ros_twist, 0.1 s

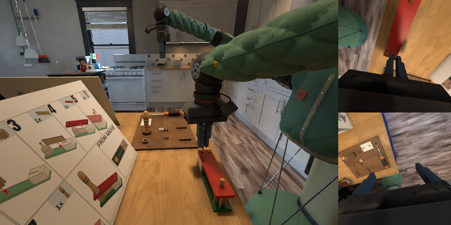R 803 -255 335, 0 0 -100, 0 -100 0, 110. L 639 262 86, 0 0 -100, 97 23 0, 8. Camera 714 663 327, 6 -94 -34, -100 -6 -1

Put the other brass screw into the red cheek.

right_twist: {linear: {x: 0.000, y: 0.000, z: 0.000}, angular: {x: 0.00, y: 0.00, z: 0.00}}
right_gripper: {position: 0.110}
left_twist: {linear: {x: 0.000, y: 0.001, z: 0.000}, angular: {x: -0.13, y: -0.04, z: 0.04}}
left_gripper: {position: 0.000}
